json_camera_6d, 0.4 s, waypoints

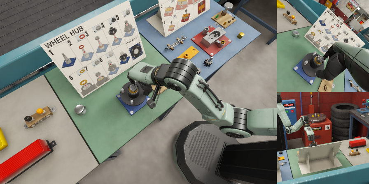R 5 -19 626, -1 40 92, -73 -63 26, 31, tips 20 24 149, 18 95 150, 8 53 89, -14 48 80. Camera 709, 1 -39 -92
{"arm": {"position": [0.005, -0.019, 0.626], "rotation": [-0.681, 0.670, -0.295, -0.732, -0.628, 0.264], "gripper": 0.031, "thumb": [0.020, 0.024, 0.149], "index": [0.018, 0.095, 0.150], "middle": [0.008, 0.053, 0.089], "ring": [-0.014, 0.048, 0.080]}}

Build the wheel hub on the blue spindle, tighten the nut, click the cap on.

{"arm": {"position": [0.023, 0.001, 0.617], "rotation": [-0.682, 0.670, -0.293, -0.731, -0.629, 0.264], "gripper": 0.028, "thumb": [0.020, 0.024, 0.149], "index": [0.018, 0.088, 0.150], "middle": [0.008, 0.053, 0.089], "ring": [-0.014, 0.048, 0.079]}}
